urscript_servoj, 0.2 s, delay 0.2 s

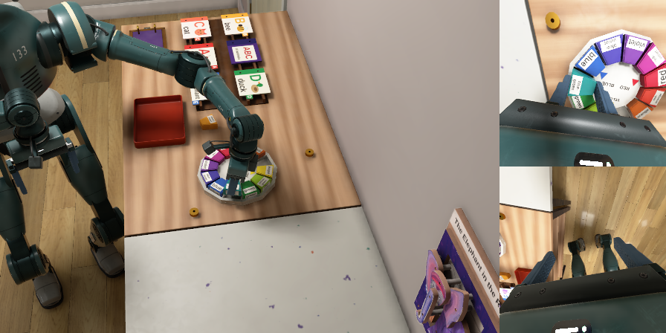R joints 104 14 -84 93 -76 98 -100, 417 3 227, 0 0 -100, 0 -100 0, 110. L joints 63 50 -52 62 -103 102 58, 517 419 53, -12 -15 -98, -78 63 0, 44. Torso joints 319. Base. Camera 1372 -56 1173, -58 36 -73, 53 85 0
servoj([1.8101, 0.2488, -1.4742, 1.6167, -1.3299, 1.7122, -1.7439]) # right
rq_move(0) # right
servoj([1.1079, 0.8810, -0.9112, 1.0842, -1.7951, 1.7878, 1.0042]) # left
rq_move(153) # left
set_torso([0.319])
set_base([0.000, 0.000, 0.0000])

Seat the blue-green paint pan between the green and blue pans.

servoj([1.0765, 0.8789, -0.9165, 1.0814, -1.7995, 1.7486, 0.9976]) # left
rq_move(161) # left
